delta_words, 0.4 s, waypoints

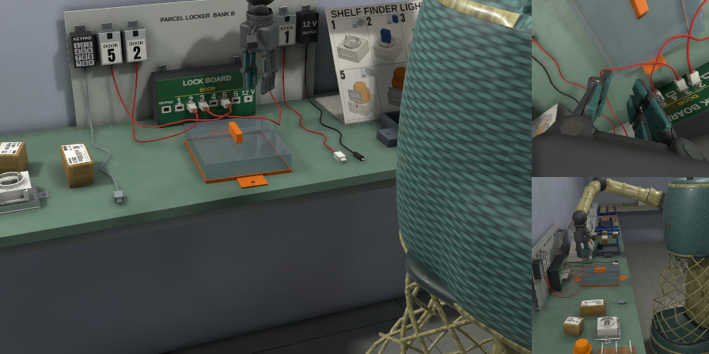R -11 644 1723, -1 100 1, -87 -1 50, 36. Camera 780, 0 46 89, 100 -1 0

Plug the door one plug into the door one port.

R right 54 near 36 cw 43
